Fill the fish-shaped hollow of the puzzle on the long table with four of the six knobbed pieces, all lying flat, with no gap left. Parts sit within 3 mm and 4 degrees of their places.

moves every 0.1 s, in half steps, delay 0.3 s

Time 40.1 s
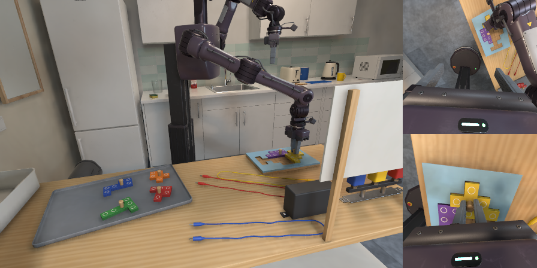C520 R612626503500600500539500408015e547522492 L589518541500600500468500405110e552424613

hold
hold
R496498503500500500521
hold
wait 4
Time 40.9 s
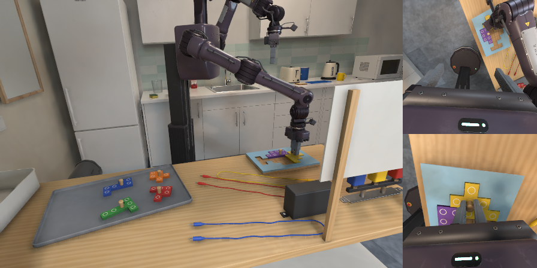C520 R612627503500600500539500408015e547522492 L589518541500600500468500405110e552424613

hold
hold
R496482501
R492456499
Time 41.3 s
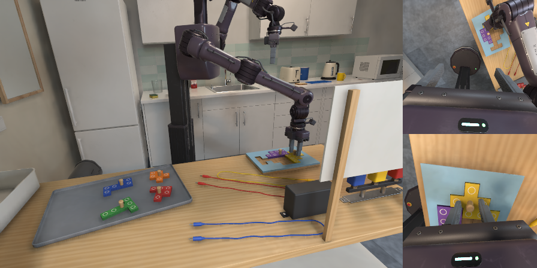C520 R612627503500600500539500408036e547522492 L589518541500600500468500405110e552424613

R472442491500498500500
R444444480500492500500
R419460470500484500500
R409480465500474500500
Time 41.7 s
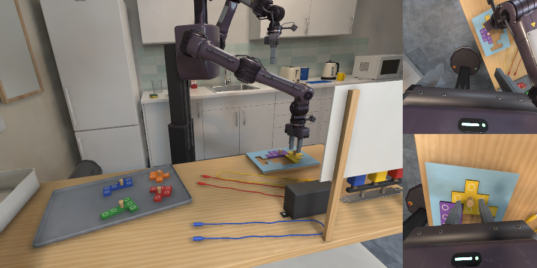C520 R609619502500600500540500408036e544519485 L589518541500600500468500405110e552424613

R405496466500466500500e434482439
R407500468500462502500
R409498467500462502500
R411500467500464500500
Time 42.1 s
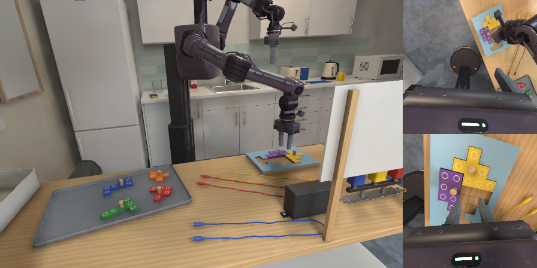C520 R590614494501600500556499417036e528515468 L589518540500600500468500405110e552424613

R409500467500464500500
R409498467500462500500
R409498467500462500500
R409498467500464500500
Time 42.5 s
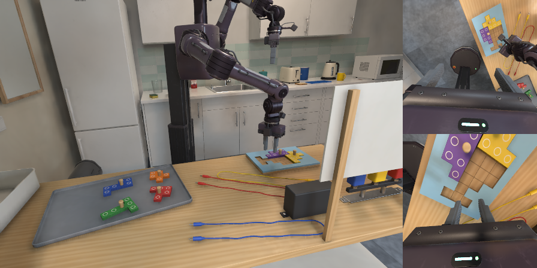C520 R571615486500600500577500436036e511511458 L589518541500600500468500405110e552424613

R409498467500464502500
R411498467500464500500
R411500467500462500500
R409500465500462500500
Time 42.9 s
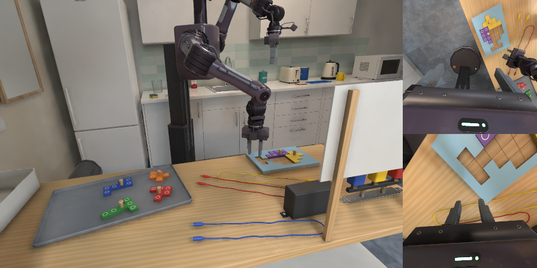C520 R551614479500600500592500461036e493505453 L589518541500600500468500405110e553424613

R409498465500464500500
R409498467500464500500
R411498467500462500500
R411498467500462500500
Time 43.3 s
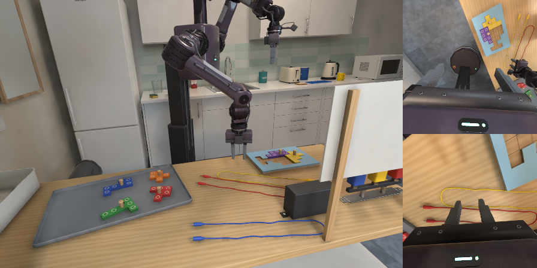C520 R531615470500600500599500488036e475498453 L589518541500600500468500405110e553424613

R411498467500462500500
R411498467500462500500e441468523
R409498467500464500500
R411498467498464500500
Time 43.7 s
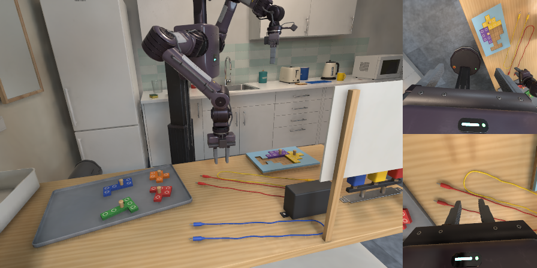C520 R511614463500600500599500517036e460490457 L589518541500600500468500405110e553424613

R407500468500462500500
R409500467500462500500
R411498465500462500500
R409498467500462500500
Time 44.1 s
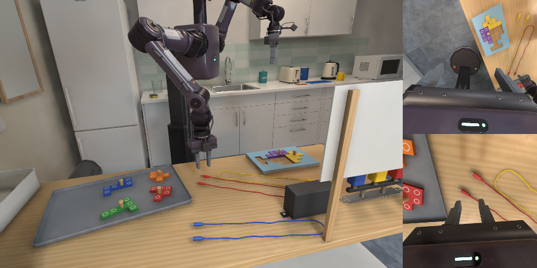C520 R491615455500600500590500544036e450483462 L589518541500600500468500405110e553425613

R409498467500464500500e484480515
R409498465500464500500e488484512
R411500465500470498500e497490505
R413506469498478500500e500498500
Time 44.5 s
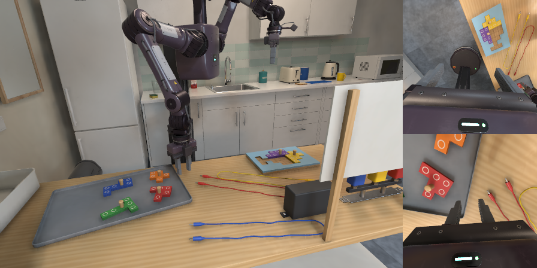C520 R472615447500600501574500567036e445477466 L589518541500600500468500405110e553425613

R431514476498486500500e507510493
R457526485
R479524494
R494510499
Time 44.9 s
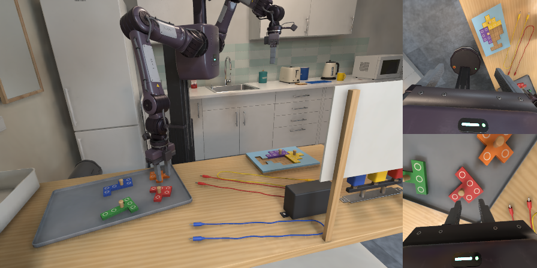C520 R454616440500600500561500579036e445476466 L589518541500600500468500405110e553425613

hold
hold
hold
R499522504
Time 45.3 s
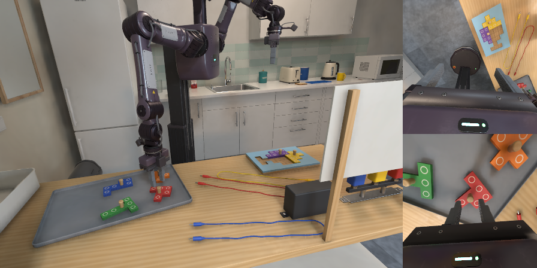C520 R451620438500600500560500580036e447478465 L589518541500600500468500405110e553425613

R499544504
R500546502e541540470
R498532502e542530474
R499516504e524520486
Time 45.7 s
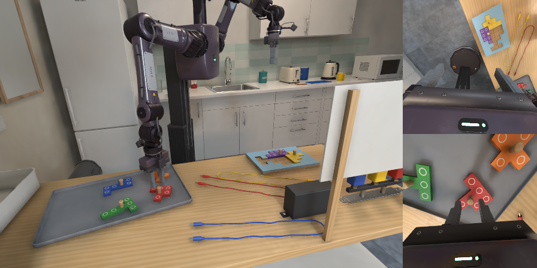C520 R451625439500600500560500580036e450482462 L589518541500600500468500405110e553425613

hold
hold
R499498504500500500464
hold
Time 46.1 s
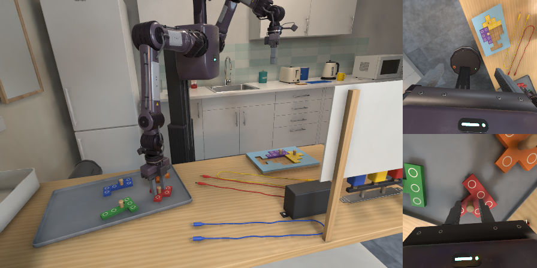C520 R451630439500600500561500580036e455486459 L589518541500600500468500405110e553425613

hold
hold
hold
hold
